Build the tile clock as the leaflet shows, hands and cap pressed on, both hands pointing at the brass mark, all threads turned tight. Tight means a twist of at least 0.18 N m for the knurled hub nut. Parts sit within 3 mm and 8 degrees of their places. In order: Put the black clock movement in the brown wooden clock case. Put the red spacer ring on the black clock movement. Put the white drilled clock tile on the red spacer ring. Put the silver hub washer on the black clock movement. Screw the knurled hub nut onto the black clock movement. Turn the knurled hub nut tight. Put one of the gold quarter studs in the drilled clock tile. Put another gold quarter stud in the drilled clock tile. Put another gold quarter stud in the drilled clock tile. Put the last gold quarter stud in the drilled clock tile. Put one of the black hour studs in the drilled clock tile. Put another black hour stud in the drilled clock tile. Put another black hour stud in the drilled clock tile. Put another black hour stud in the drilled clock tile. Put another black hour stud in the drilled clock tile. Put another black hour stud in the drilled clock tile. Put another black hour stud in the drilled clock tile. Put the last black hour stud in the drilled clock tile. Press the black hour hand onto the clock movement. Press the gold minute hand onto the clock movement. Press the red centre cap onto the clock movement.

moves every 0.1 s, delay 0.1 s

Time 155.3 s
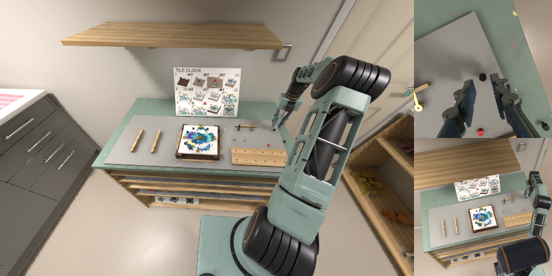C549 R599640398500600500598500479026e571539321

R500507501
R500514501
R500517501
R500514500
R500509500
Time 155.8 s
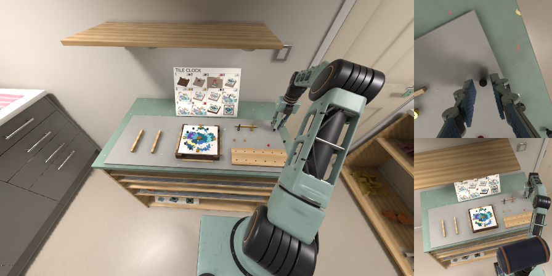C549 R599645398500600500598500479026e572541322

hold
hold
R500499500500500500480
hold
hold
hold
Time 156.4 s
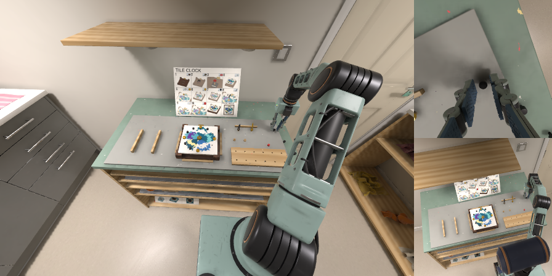C549 R599647398500600500598500479024e572542323

hold
hold
hold
hold
R497493499
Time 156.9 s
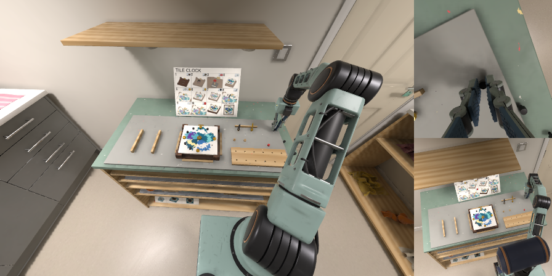C549 R599647398500600500598500479011e572542323

R492486497
R477481491
R462481485
R450482480
R444486478
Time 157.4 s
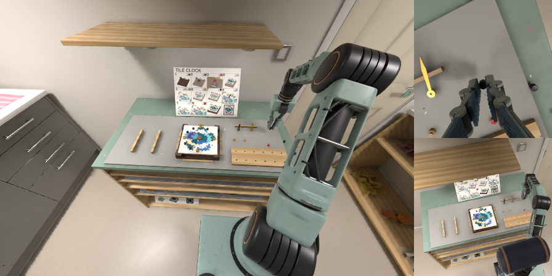C549 R587639393501600501598500479011e567533318

R442490477
R441494476e477477482
R441497476
R441500477
R439500477
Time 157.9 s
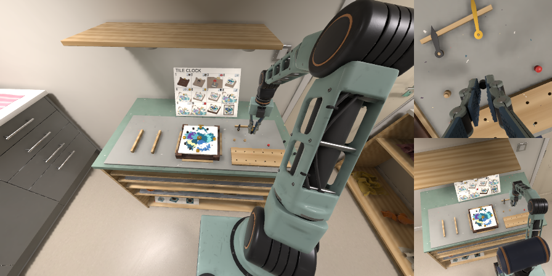C549 R559636381501600501598499479011e552518307

R440500477
R441500476
R442500476
R441500477
R440500477
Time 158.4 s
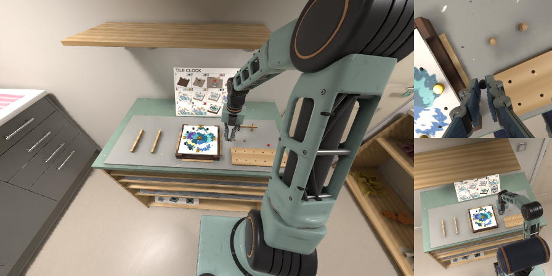C549 R523636367501600500598499479011e539512300

R444500478
R451500481
R465500486
R478501491
R490500496
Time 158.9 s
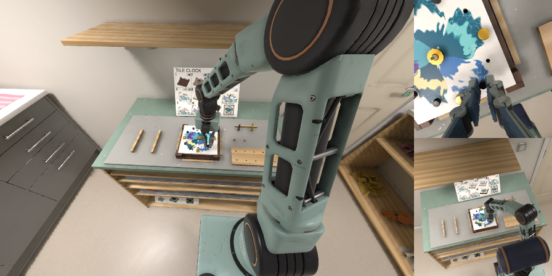C549 R499636357501600500598499479011e529510297

hold
hold
hold
R501503500
R501506500
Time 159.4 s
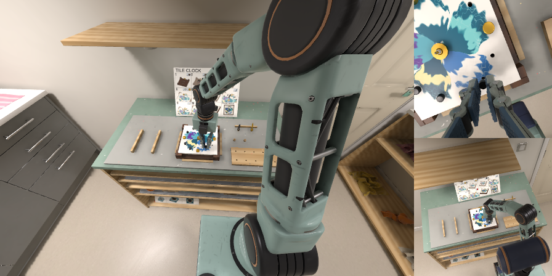C549 R496636356500600500598500479011e528510297

R501507500
R500507500
R500508500
R500509500
hold
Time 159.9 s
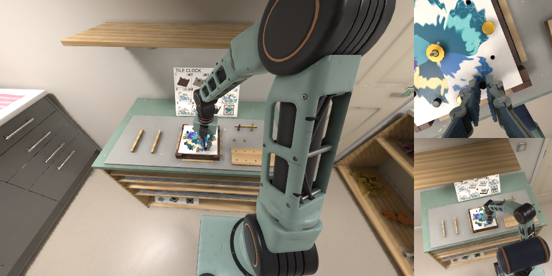C549 R496640356500600500598500479011e528511299

hold
hold
hold
R500501501500500500513
hold
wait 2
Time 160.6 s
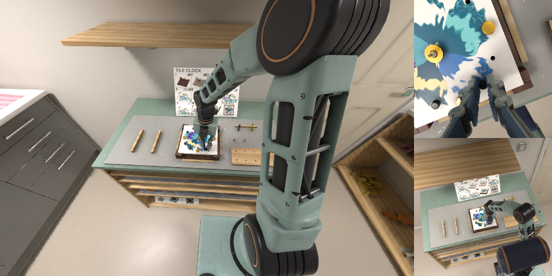C549 R496641356500600500598500479018e528512300

hold
hold
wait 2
R502492500
R508485501
R527485505
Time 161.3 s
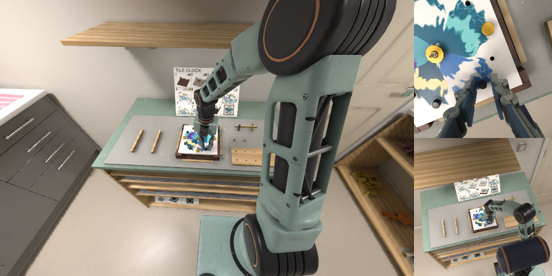C549 R497639356500600500598500479024e528511299

R547490509
R561495511
R565498511
R567500512e525502500
R568500512
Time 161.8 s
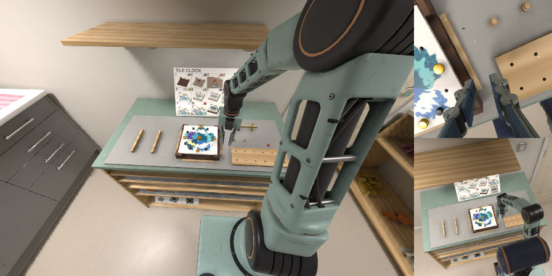C549 R525635362500600500598500479024e537509295

R567500512
R566500512
R567500512
R567500512
R566500512
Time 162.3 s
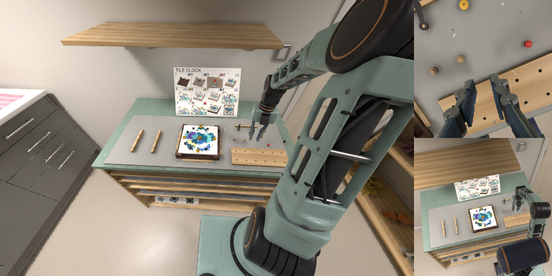C549 R562634369499600500598500479024e550512298

R567501512
R566501512
R566501512
R559508511
R550516509
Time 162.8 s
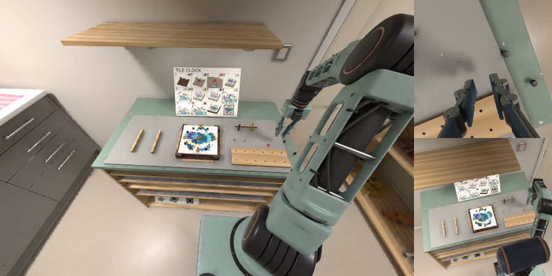C549 R595634375499600500598500479024e566521305

R529520505
R509519502
R499512501
hold
hold
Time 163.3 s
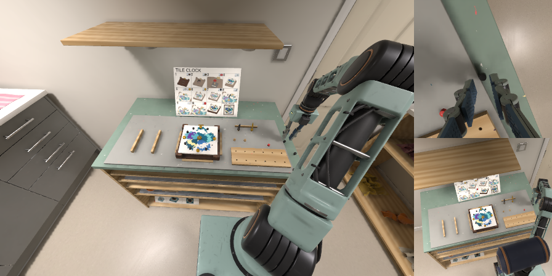C549 R609643378500600500598500479024e574530310

hold
R500507501
R501513502
R501516501
R500515500
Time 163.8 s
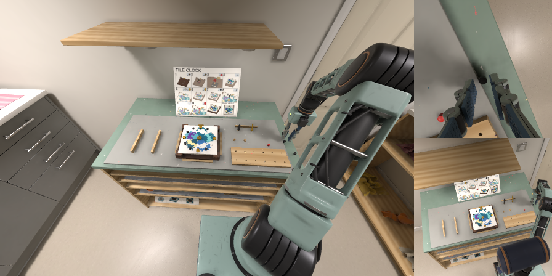C549 R609647378500600500598500479024e574531311

R499509500
hold
R500500500
R500500500500500500482
hold
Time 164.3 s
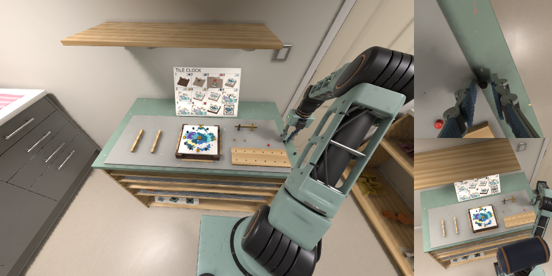C549 R609650378500600500598500479024e575533312

hold
hold
hold
hold
hold
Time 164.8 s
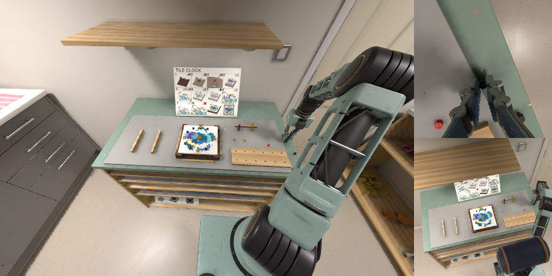C549 R609650378500600500598500479011e575533312

hold
R497492500e501496495
R491484501e497490492
R473477502e485483492
R456475503
R444476504500500500500
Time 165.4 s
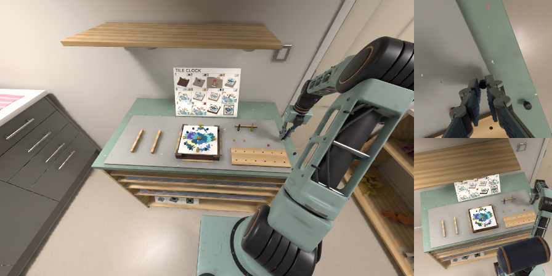C549 R601643379500600500598500479011e572529310

R437479504
R434486505
R433493505
R433498504
R433500504
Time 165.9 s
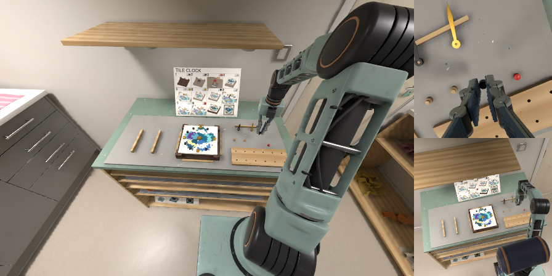C549 R566635381501600501598500479011e555519307

R433500505
R432500505
R432501505
R433501505
R437501504
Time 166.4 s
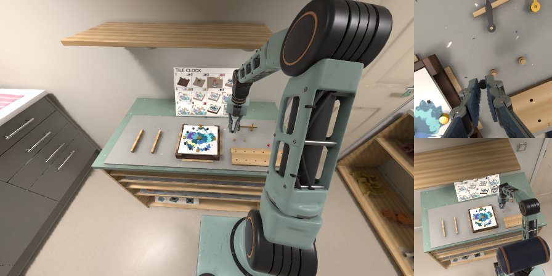C549 R529635383500600500598500479011e541518309

R443500503
R458500503
R474501502
R488500501e499502503
Re503501501
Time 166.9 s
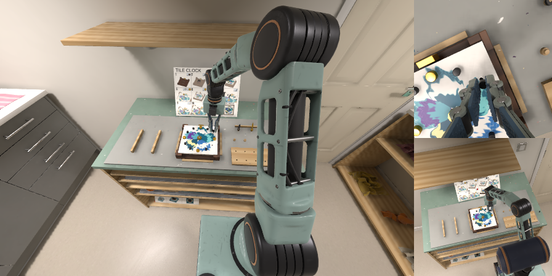C549 R505636384500600500598500479011e530520313

hold
hold
R501503501
R501505501
R501507501
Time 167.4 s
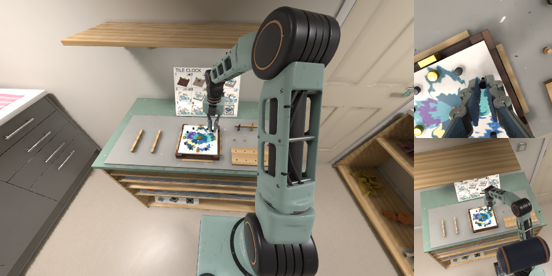C549 R505636384500600500598500479011e531520313

R500507500
R500508500
R500508500
R500506500
hold
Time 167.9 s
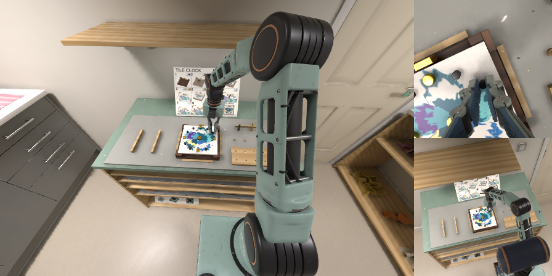C549 R505640384500600500598500479011e530522315

hold
R500501500500500500512
hold
hold
hold
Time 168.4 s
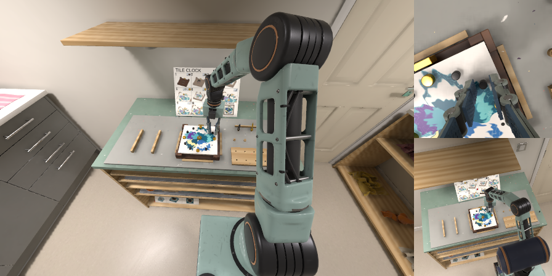C549 R505640384500600500598500479023e530522315

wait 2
R503492499
R509486498500500500503
R526488493
R543494489
R556498486
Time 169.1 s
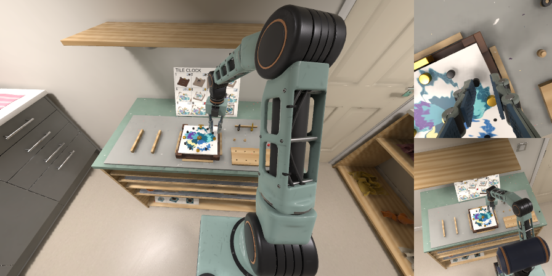C549 R511636383500600500598500479026e533519312

R561502484
R563504483
R562504484
R563504483
R563504483
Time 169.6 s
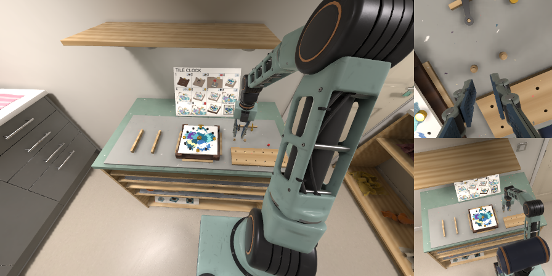C549 R540637376499600501598501479026e545515304

R562504484
R562504484
R563504484
R563504484
R563504484e528507495
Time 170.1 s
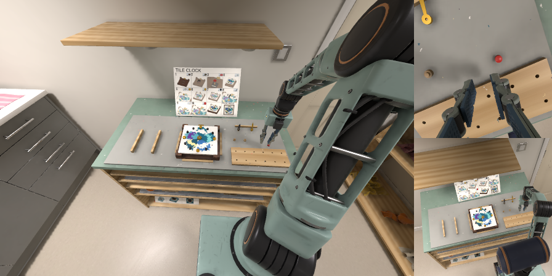C549 R578639366499600501598501479026e558515300

R562504483e529509495
R559504484
R551504487
R535506491
R519507495
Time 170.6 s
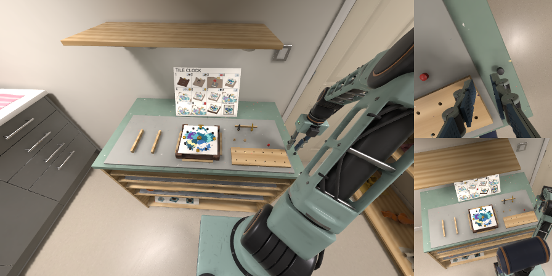C549 R610642358499600500598501479026e572520298

R508504499
R502501500
hold
R499500500
R500501501
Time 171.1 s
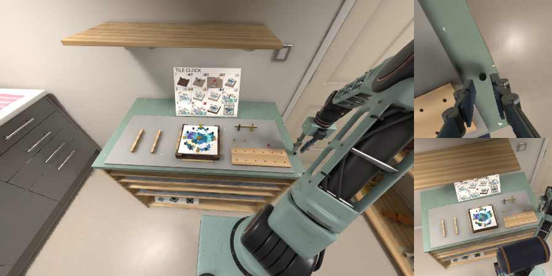C549 R615644357500600500598500479026e575522298

R500507501
R500513502
R500516501
R500515501
R500509500
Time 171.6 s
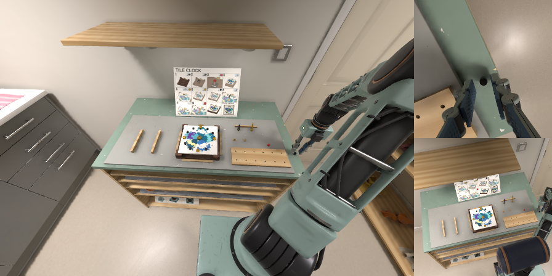C549 R615648357500600500598500479026e576524300

hold
hold
R500499499500500500480
R500500500
hold
hold
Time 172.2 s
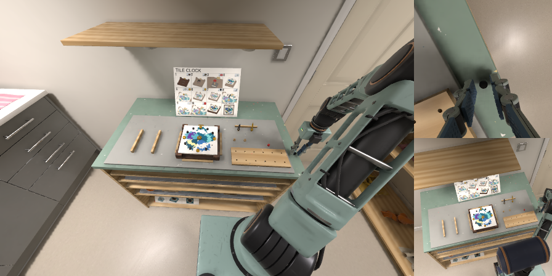C549 R615650357500600500598500479025e577525301

hold
hold
hold
hold
R498493500
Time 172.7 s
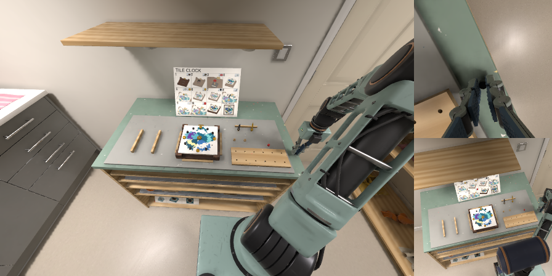C549 R615651357500600500598500479011e577525301

R493485500
R477478501
R460476503
R446477504499500500500
R441480504
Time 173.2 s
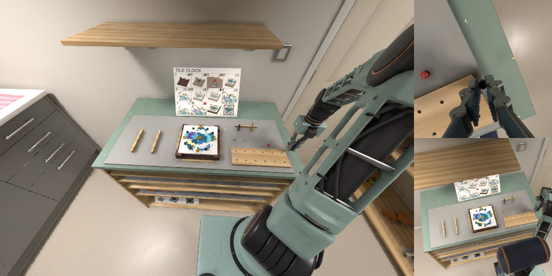C549 R603641358501600501598499479011e570519297

R437485504
R436491504
R436496505
R436499505
R436501505
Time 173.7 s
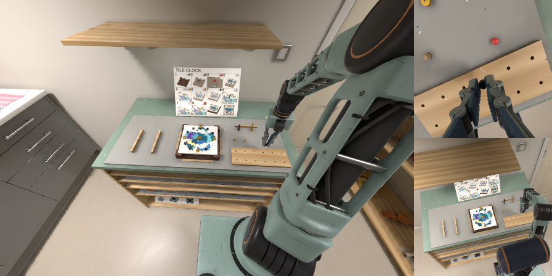C549 R568635360501600500598499479011e553511293

R436501504
R436501504
R435500505e484500505
R436500505e485502507
R437501504
